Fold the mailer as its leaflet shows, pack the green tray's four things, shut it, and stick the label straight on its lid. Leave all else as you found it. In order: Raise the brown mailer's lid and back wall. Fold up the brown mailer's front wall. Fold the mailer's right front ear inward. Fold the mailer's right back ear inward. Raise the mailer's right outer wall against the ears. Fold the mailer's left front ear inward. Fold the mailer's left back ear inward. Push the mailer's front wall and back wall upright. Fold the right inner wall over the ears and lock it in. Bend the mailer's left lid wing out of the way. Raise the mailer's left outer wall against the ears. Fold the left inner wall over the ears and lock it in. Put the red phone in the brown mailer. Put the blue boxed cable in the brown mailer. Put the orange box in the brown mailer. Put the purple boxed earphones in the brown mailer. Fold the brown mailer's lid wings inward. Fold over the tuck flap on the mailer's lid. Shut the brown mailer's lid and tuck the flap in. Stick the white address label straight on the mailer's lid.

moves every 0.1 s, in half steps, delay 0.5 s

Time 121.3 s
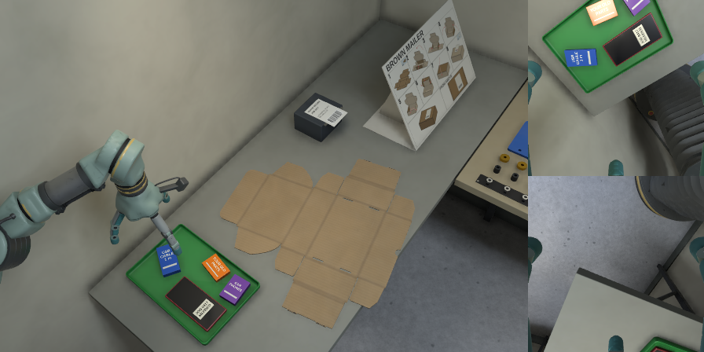C551 R454766296500600500427500568142t500418647i571541647m429541647e485725235 L424721396500600500573500432142t500582647i571459647m429459647e364685365

R497498499 L495498498
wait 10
L495500498
hold
hold
hold
hold
hold
hold
hold
R497492499 L495494498
R497480499e500484504 L495482498e506490499
R498462501e500466504 L494466496e506472499
R496444502e500448504 L494446496e509456496
R496434500e500440504 L495434498e515450489
R496430500e500436504 L495430498e519448488
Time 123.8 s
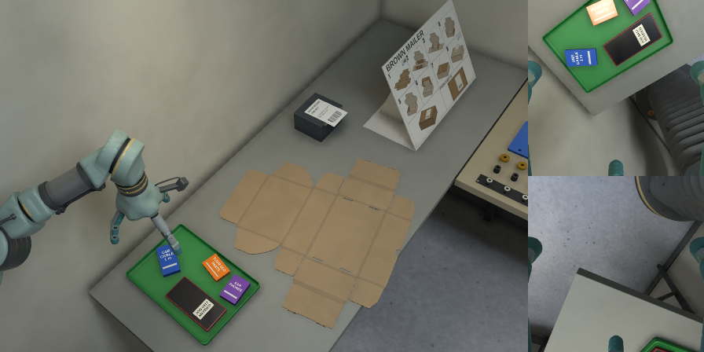C551 R454766296500600500427500568142t500418647i571541647m429541647e485725235 L424721396500600500573500432142t500582647i571459647m429459647e365685365

R497432499e499438503 L495434498e516446491
R497438499e499442503 L495440498e511448495
R497442499e501444502 L495444498e508450499
R497442499e501446502 L495444498e508450499
R497448499e501448502 L495450498e502450506
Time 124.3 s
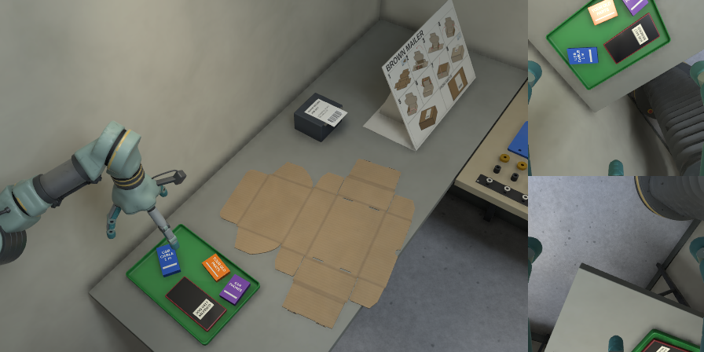C551 R454759296500600500427500568142t500418647i571541647m429541647e484718236 L424714396500600500573500432142t500582647i571459647m429459647e365678364

R497460499e501460502 L495464498e498458510
Le498478510
hold
hold
hold
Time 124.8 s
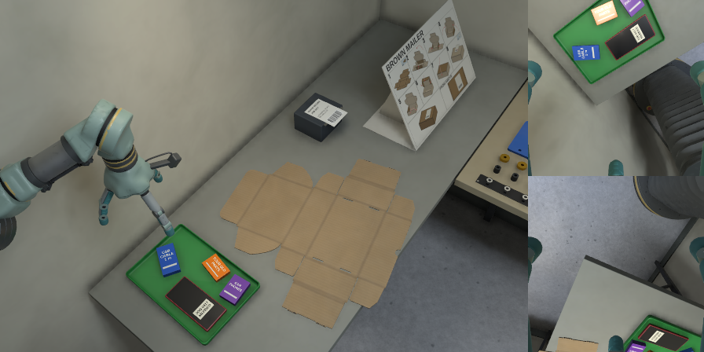C551 R454746296500600500427500568142t500418647i571541647m429541647e484706236 L424702396500600500573500432142t500582647i571459647m429459647e366667363

L494496496
hold
hold
B500497502
B501492506
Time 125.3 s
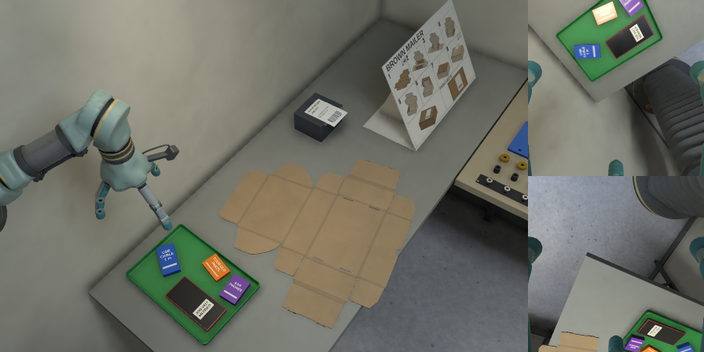C551 R454742296500600500427500568142t500418647i571541647m429541647e485701235 L424697396500600500573500432142t500582647i571459647m429459647e364661365

B503485512
B504478517
B505471521
B506465525
B508460530
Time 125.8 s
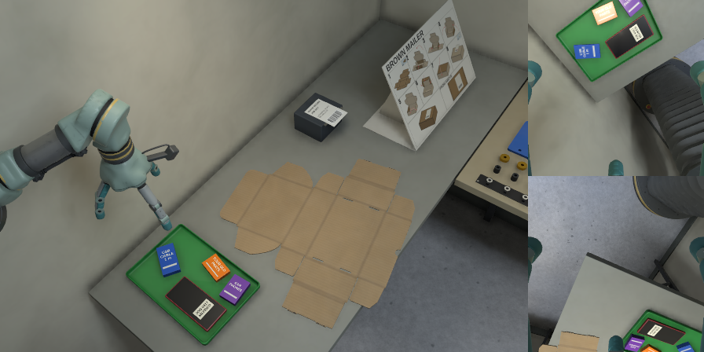C551 R454742296500600500427500568142t500418647i571541647m429541647e485701235 L424697396500600500573500432142t500582647i571459647m429459647e364660365

B509455535
B510450539
B511445542
B512441544
B512438547
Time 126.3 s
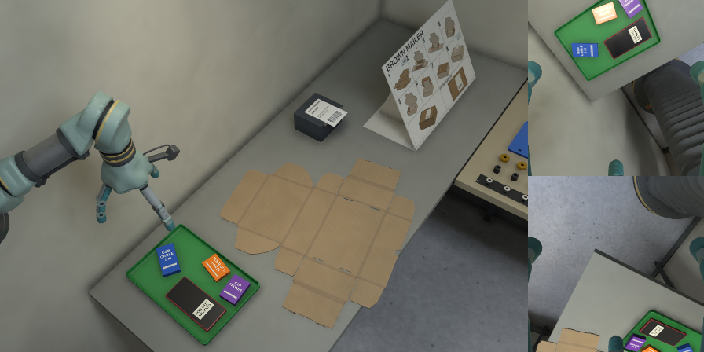C551 R462742296500600500423500564142t500418647i571541647m429541647e496701238 L426697394500600500577500436142t500582647i571459647m429459647e368661359

B513435549
B514433551
B515431552
B515431553
B514430554
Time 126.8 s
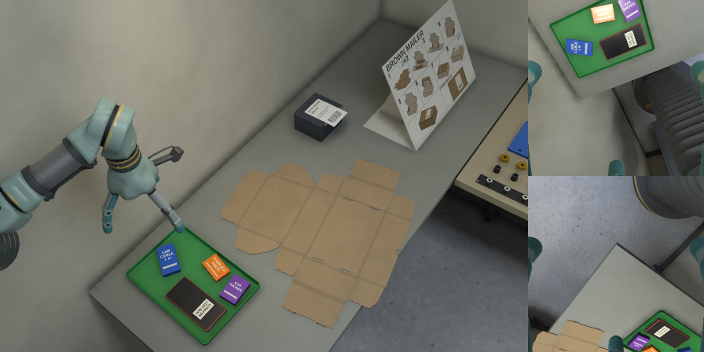C551 R479742298500600500415500552142t500418647i571541647m429541647e521701245 L429697390500600500585500448142t500582647i571459647m429459647e377661348

B514431553
B514431552
B514433551
B513435550
B513439547
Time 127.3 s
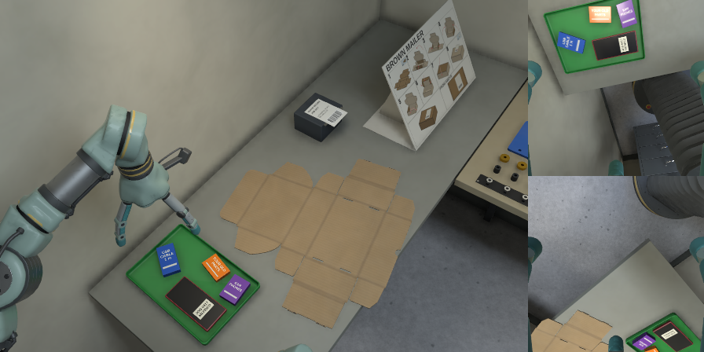C551 R501742304500600500407500536142t500418647i571541647m429541647e552701260 L435697386500600500593500464142t500582647i571459647m429459647e392661335

B512442544
B511446541
B510450538
B509456534
B507461530
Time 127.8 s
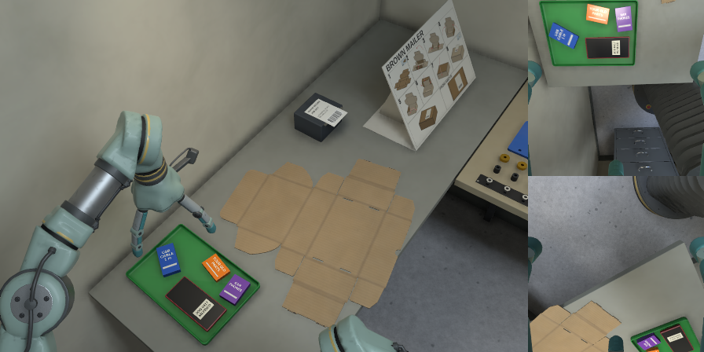C551 R521742315500600500402500518142t500418647i571541647m429541647e579701281 L442697383500600500598500482142t500582647i571459647m429459647e408661324

B506467525
B505473520
B503480515
B502486511
B501492506
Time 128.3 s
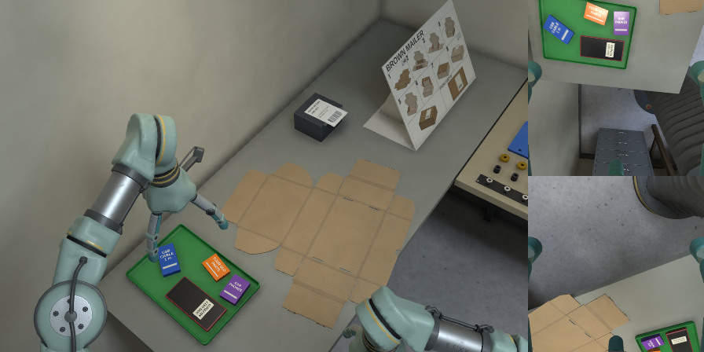C551 R535742326500600500400500503142t500418647i571541647m429541647e597701301 L447697382500600500600500496142t500582647i571459647m429459647e421660319

B501496503
B502495503
B504490507
B506484511
B508478515
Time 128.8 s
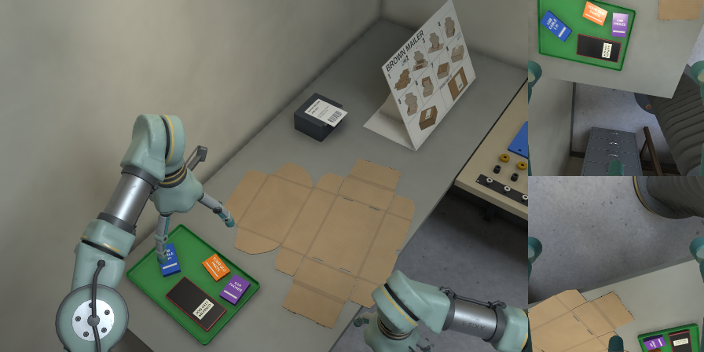C551 R541742331500600500400500497142t500418647i571541647m429541647e605701310 L450697381500600500600500503142t500582647i571459647m429459647e428660317

B510472518
B512467521
B514463525
B515458528
B517454531
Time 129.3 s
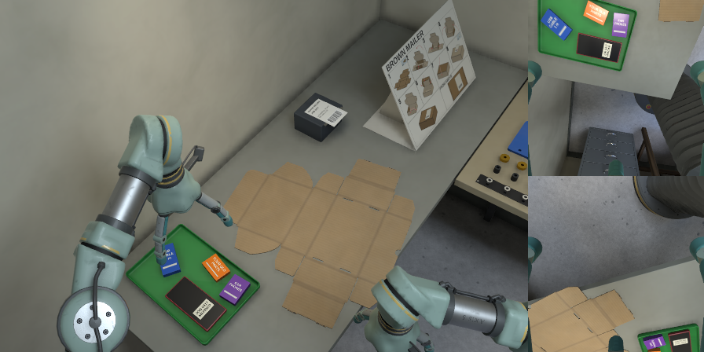C551 R542741334500600500400500494142t500418647i571541647m429541647e608701314 L449697381500600500600500505142t500582647i571459647m429459647e431661317

B519450533
B521446536
B522442539
B523439541
B525437542
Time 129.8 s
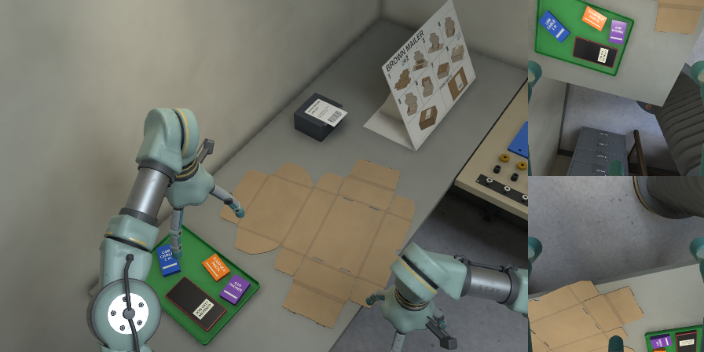C551 R551742345500600500401500487142t500418647i571541647m429541647e618701331 L455697385500600500599500513142t500582647i571459647m429459647e441661319

B526435544
B527433546
B527431547
B527430547
B527429547
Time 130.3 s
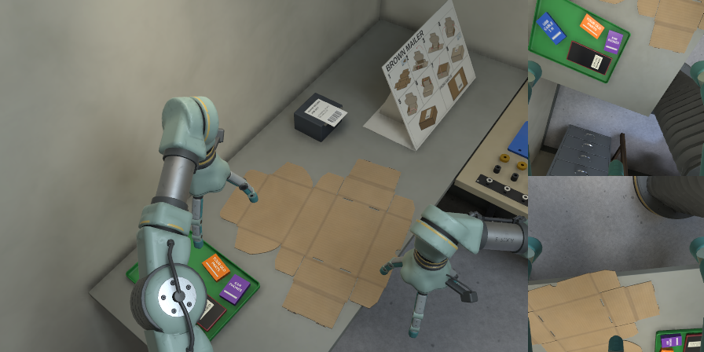C551 R563742365500600500404500474142t500418647i571541647m429541647e631701359 L462697392500600500596500526142t500582647i571459647m429459647e457661325

B528429547
B528430547
B528431547
B527431546
B527432545
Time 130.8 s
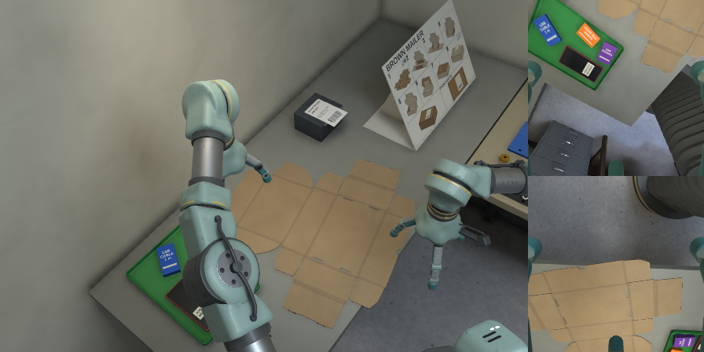C551 R574742391500600500409500458142t500418647i571541647m429541647e641701396 L470697401500600500591500542142t500582647i571459647m429459647e476661334

B525435544
B524438543
B523440541
B522443538
B521446535
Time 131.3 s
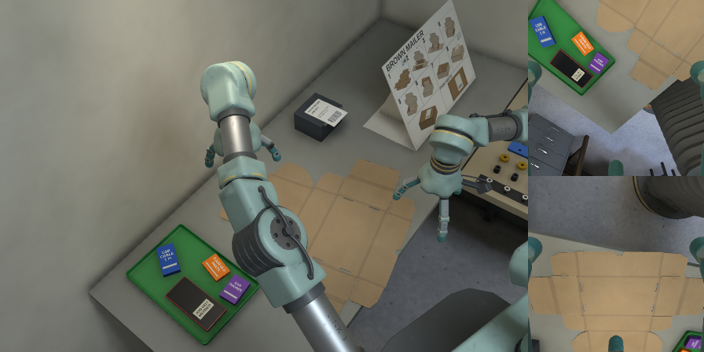C551 R581742419500600500417500444142t500418647i571541647m429541647e646701436 L476697412500600500583500556142t500582647i571459647m429459647e493661347

B519450533
B517455531
B515459528
B514464524
B512469521
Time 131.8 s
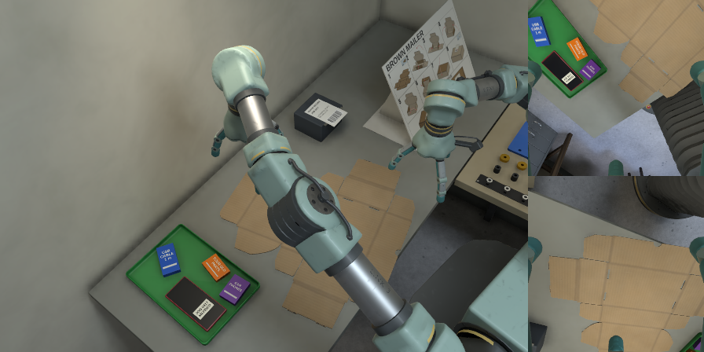C551 R582742445500600500427500432142t500418647i571541647m429541647e644701471 L480697422500600500573500568142t500582647i571459647m429459647e507660360

B509474517
B507479514
B506484510
B504490507
hold
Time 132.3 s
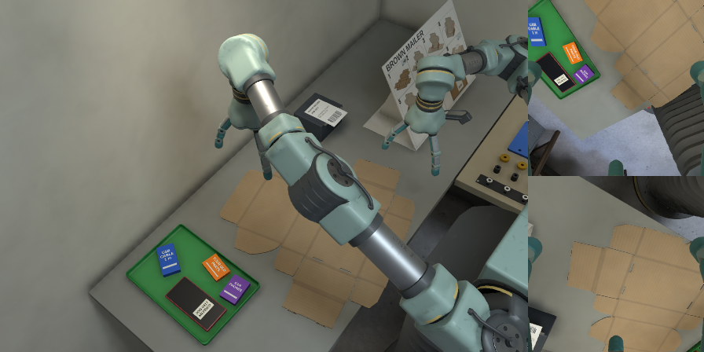C551 R581742464500600500434500424142t500418647i571541647m429541647e640701496 L482697430500600500566500575142t500582647i571459647m429459647e515660371

hold
hold
hold
hold
hold
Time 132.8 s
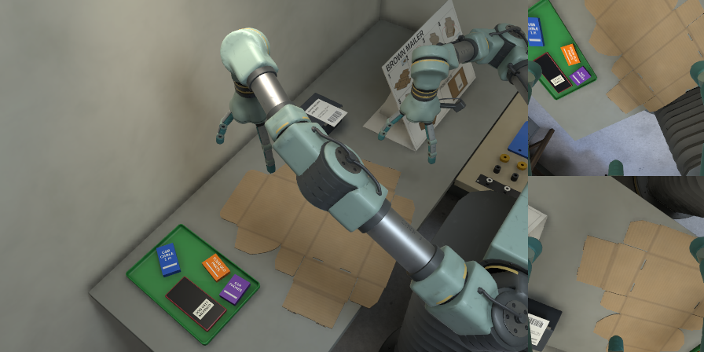C551 R580742472500600500438500422142t500418647i571541647m429541647e637701507 L483697434500600500562500578142t500582647i571459647m429459647e518660376

hold
hold
hold
R473514503497506503500t500503500i497498500m503499500 L500534489503498503500t500497500i497502500m503502500
R446530510496512506500t500512500i490494500m510494500 L496568486508496503500t500488500i490506500m510506500
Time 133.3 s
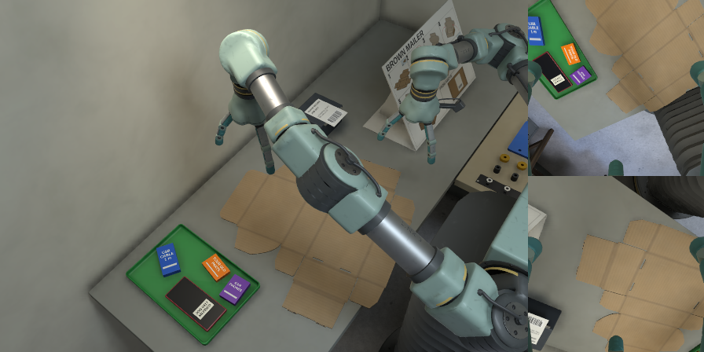C551 R580741471500600500438500421142t500418647i571541647m429541647e637701507 L482697433500600500562500578142t500582647i571459647m429459647e518660376

R418546517493516509500i490494500m510494500 L493602483511494506500t500488500i490506500m510506500
R398556521492520512500t500510499i491495499m509495499 L490622481516492506500t500490500i490505500m510505500
R388564524491522515500t500507499i491495499m509495499 L491636480517490508500t500493500i490505500m509505500
R381570527489526515500t500506500i490495500m510494500 L493646479518490507500t500495500i490506500m510506500
R382572529489526515500t500505500i489494500m510494500 L493648479518490507500t500495500i491506500m509506500
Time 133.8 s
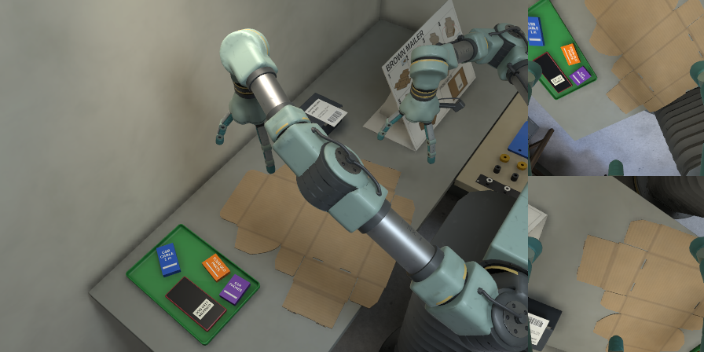C551 R579742472500600500438499422142t500419647i570540647m430541647e637702507 L483698434499600500562500578142t500581647i570459647m430459647e518661376

R380572529490526517500t500506500i489494500m511494500 L491650480518490507500t500494500i491506500m510506500
R378572530490526517500t500507500i490494500m510494500 L491650480518490507500t500493500i490506500m510506500
R377572528490526517500t500508500i491495500m509495500 L491652480518490507500t500492500i490506500m510506500
R377572528490526517500t500509500i496497500m504497500 L491652480518490507500t500492500i496502500m504502500
R377572528490526517500t500509500i497498500m503498500 L491652480517490510500t500491500i496502500m504502500
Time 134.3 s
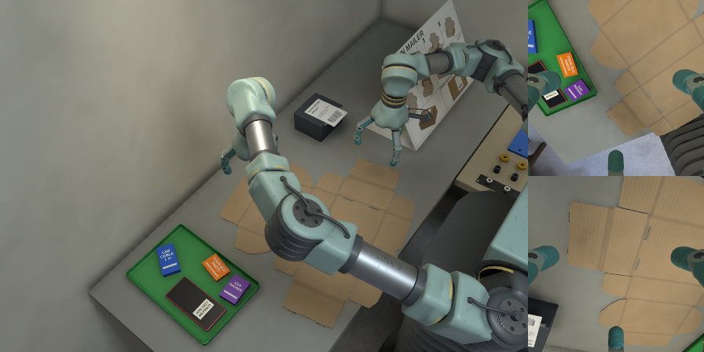C551 R560753476492599494428490431111t500435646i554531646m446531646e628712505 L480722431494599509558496582111t500566647i554468647m446468647e503673358

R377572528490526517500t500509500m502499500 L491650480517490510500t500491500
R378570530490526517500t500502500i493496499m507496499 L492650482517490510500t500502500e494614461
R390564527492524517500t500501500i499500500m501500500 L493636483517490508500t500493499i487508497m513508497
R425544517494518511500t500503500 L495596487t500496500i499500500m501500500
R460522508 Lt500488499i489506498m511506498
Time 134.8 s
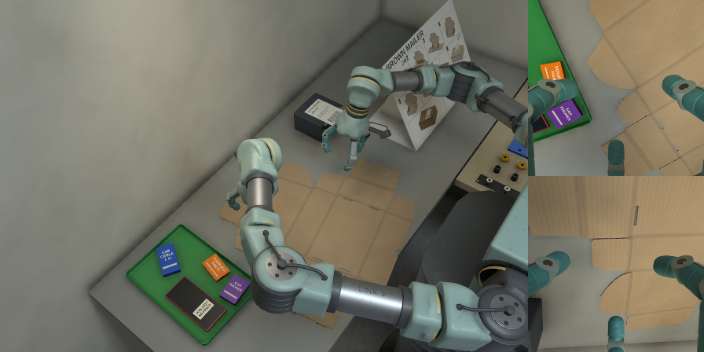C551 R535768482480597489419477446083t500445646i541524647m459524647e615724499 L478752428488597520552489584084t500555647i541476647m459476647e494694345

Ri501500500 L501512497503500501500t500499500i506496501m494497501
Rt500501500
Li507496501m493496501
hold
L502498499
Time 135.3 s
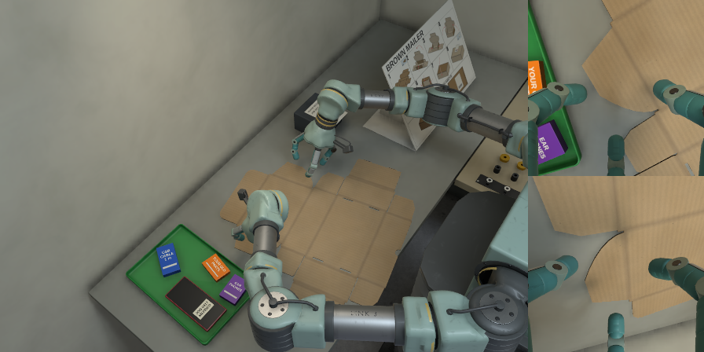C551 R512782488469594486414466462074t500452646i538522646m462522646e601733489 L475781425481594529547483586065t500546647i533481646m467481646e492714338

R503496497
R505494496 L504496498
hold
hold
hold
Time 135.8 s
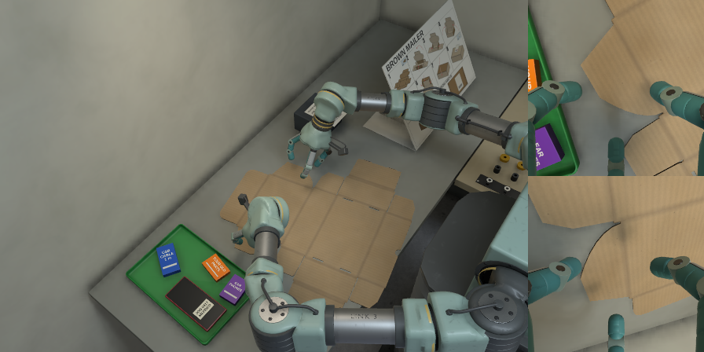C551 R510783488467593486414464464073t500455646i539522646m461523647e599734488 L475783424481593530547482586073t500544647i538478647m462478647e492715337

R502528499 L509526505500498500500
R502556499498498501500 L512554512
R500564496 L515562515
R498548490 L514548518
R495524474 L522524526
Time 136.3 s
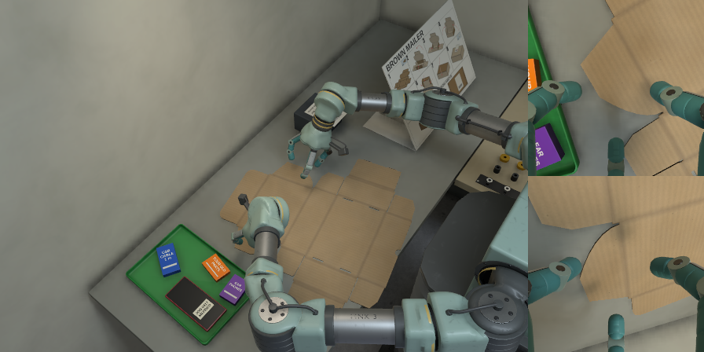C551 R510782488467593486414464464073t500455646i539522646m461523647e600734488 L475783424481593530547482586073t500545647i538478647m461478647e492715337

R492508456 L532510534
R488508442 L538508543m497501501
R489506444 L537506545m495502501
R499506461500504500500t500498501 L529506538500502500500m493501502
R513506479498508501500 L524506531500506500500m492501502
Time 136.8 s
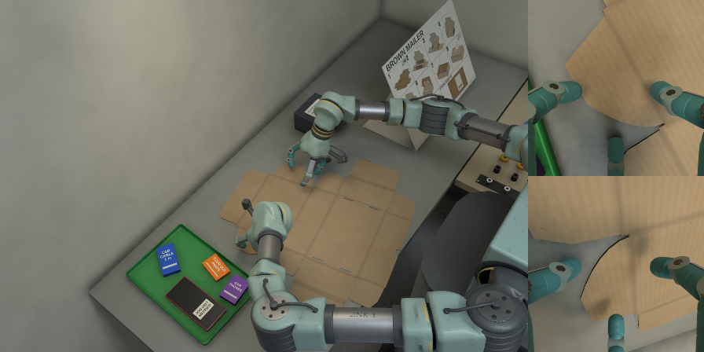C551 R509791487467593485414464463073t500455646i539522646m461523647e599739486 L477791427481593530547482587073t500545647i538478647m463477646e493720340

R532506497498514501500t500497501 L521504530501512502500m490502502
R548506506498518501500t500496501 L523506534503518501500m490502502
R557504513498522501500t500494501 L527506538503522501500m489502502
R563504515498524501500t500492501 L530506539502522499500m489503502
R556504513498522501500t500491501 L528506536502520499500m488504502
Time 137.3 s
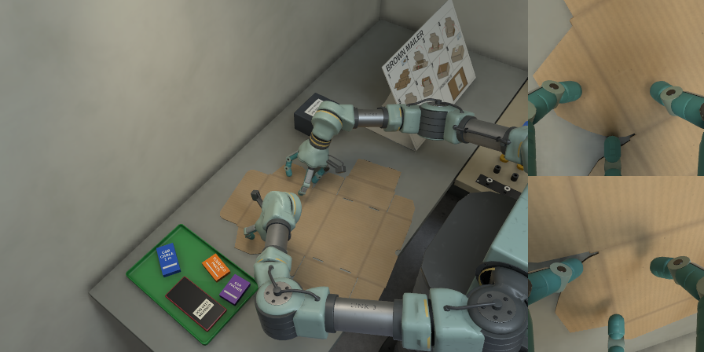C551 R508791479467594487414465463072t500457646i539522646m461523647e597740484 L483792434481594529547483586071t500545647i538478647m467476645e494721347

R546504511500516500500t500490501 L523508529502516499500
R529506507500510500500 L517508519m488505502
R518504506t500489501 L508506509
R510494509t500489502 L494498496m489506502
R507482512500496500500m501499500 L480488484501496497500t500496496i496502496m499507497
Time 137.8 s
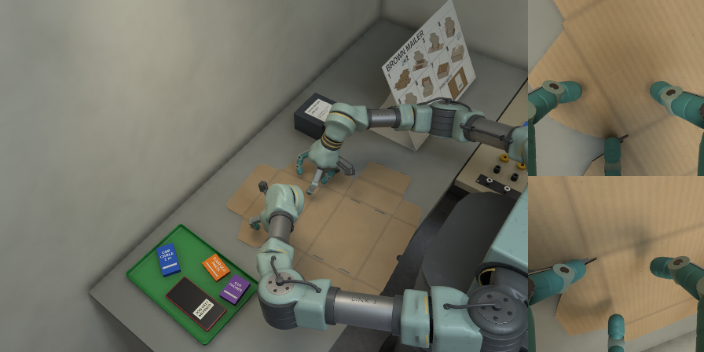C551 R516791480465593490410464474071t500459646i539522646m461523647e606743488 L486791440484594531557483580073t500545647i538478647m464475646e495721352

R494474507510470502500t500489501 L468484481499472487500t500491491i490506486m509507488
R479472492520438507500 L460478482494444476500t500488488i490506487m512503488
R458470472529412512500t500502500 L456480488490422467500t500489490i491505491m513503490
R444474456531400513500t500507499 L455484491486412462500t500494497i499501501m503500501
R437476449533396512500t500508499 L454490494485410459500t500494499i492505499m509505499
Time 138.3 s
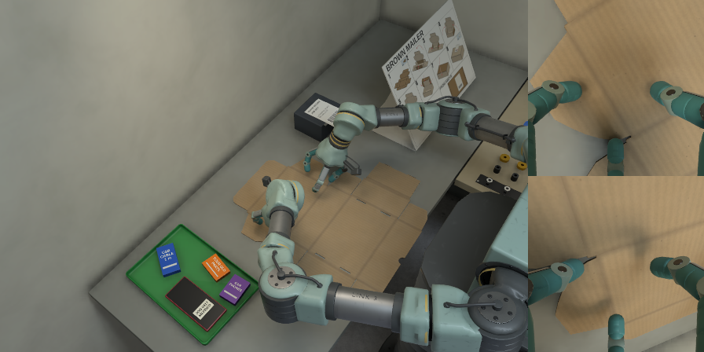C551 R520791482465593492409464479073t500456647i539522646m461523647e611745491 L487791443486594532562483576074t500544646i538478647m460478647e496721355

R433478446533396512500 L455490495485410459500t500504502i498501499m502501498
R434478448534398514500 L455492495485410459500t500502498i500500497m500500496
R439480448531402513500 L457492496486414462500t500501498i502499499m499499498
R456484462524428510500 L471492497488436472500t500499499i498501498m503501498
R475488478515458505500 L486494497t500494498i489506494m511506494
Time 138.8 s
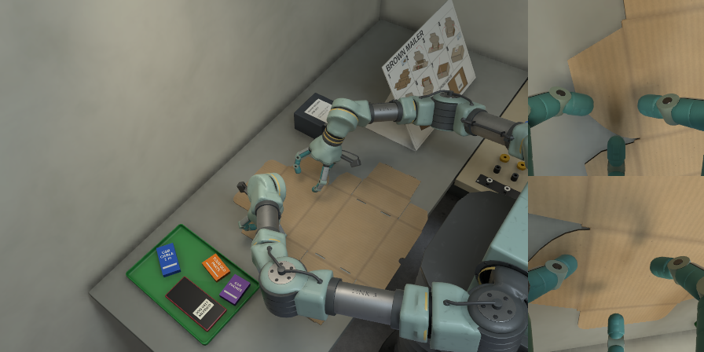C551 R514786478464593489431466436075t500452647i539522646m462522647e607739491 L479788440493597522523480595046t500530635i527484635m472484636e496719357

L497496497498486494500t500501499i499501499m501501499
R501496497 Lt500499499i503498501m497498501
hold
hold
hold
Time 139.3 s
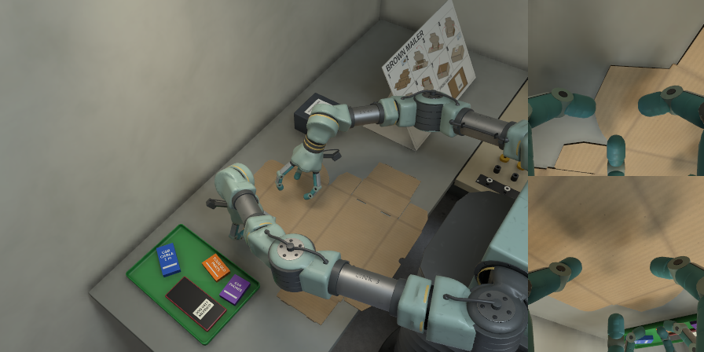C551 R502783469465593486483479404073t500455646i539522646m462522647e594731484 L471788439508599513467490594042t500530633i525486633m475486633e501719370

Li501500501
L507496495
hold
hold
hold
hold
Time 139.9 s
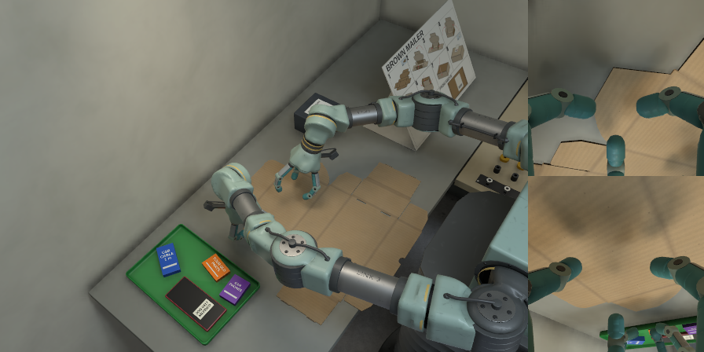C551 R501783468466593486490481402072t500455646i539522646m462522647e592730483 L470788439510599513461492592041t500529632i524486632m476486632e502719372

R491508504 L503500497
R480518509 L501502497
R470528511499498503500 L499506498
R469532513 L499506498
R478532509 L499506498
R489530505 L501506497
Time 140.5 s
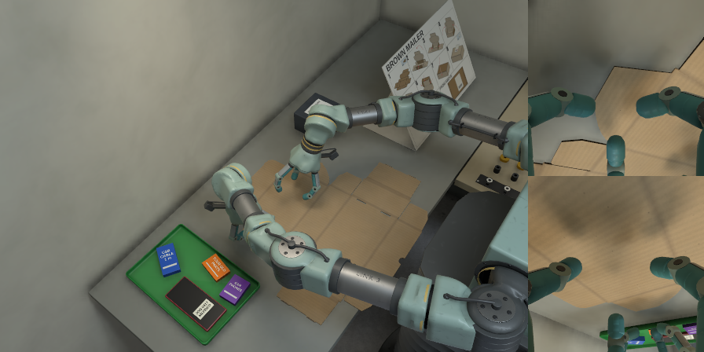C551 R501783468466593486490481402072t500455646i539522646m462522647e592730483 L471788439510599513461492592041t500529632i525486633m476486632e502719371

R498524501 L501506497
R502520499 L500506496
R502518499
R504516498
R504516498
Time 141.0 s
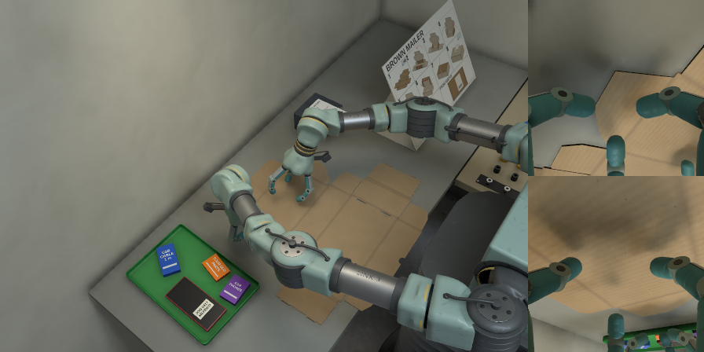C551 R496788471465592485491481402072t500455646i539522646m462522647e588732478 L470789439510599513461492592041t500529632i525486633m476486632e502720372

hold
R503516497499500498500i500499501
Rt500499501
Ri500498501
Ri500498502
